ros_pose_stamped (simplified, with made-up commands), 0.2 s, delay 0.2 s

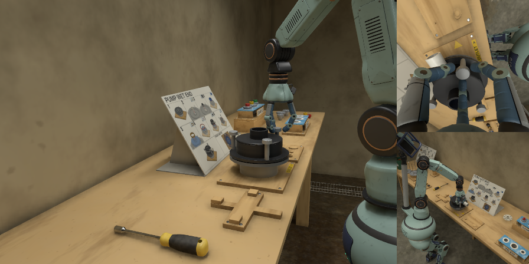R 269 -205 146, 1 0 -100, -61 79 0, 35, tips 0 -26 146, 22 12 147, -22 12 146. Base. Camera 86 792 372, 42 -88 -23, -91 -42 -4
pose: {position: {x: 0.2695, y: -0.2052, z: 0.1464}, orientation: {x: -0.323, y: 0.946, z: 0.000, w: 0.004}}
gripper: {position: 0.0346}
thumb: {thumb_x: 0.0000, thumb_y: -0.0256, thumb_z: 0.1462}
index: {index_x: 0.0221, index_y: 0.0123, index_z: 0.1465}
middle: {middle_x: -0.0218, middle_y: 0.0120, middle_z: 0.1461}
base: {forward: 0.0000, left: 0.0000, turn_left: 0.000}

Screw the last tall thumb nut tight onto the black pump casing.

pose: {position: {x: 0.2693, y: -0.2053, z: 0.1465}, orientation: {x: -0.301, y: 0.954, z: 0.000, w: 0.004}}
gripper: {position: 0.0253}
thumb: {thumb_x: 0.0000, thumb_y: -0.0216, thumb_z: 0.1462}
index: {index_x: 0.0181, index_y: 0.0103, index_z: 0.1465}
middle: {middle_x: -0.0178, middle_y: 0.0100, middle_z: 0.1461}
base: {forward: 0.0000, left: 0.0001, turn_left: 0.000}
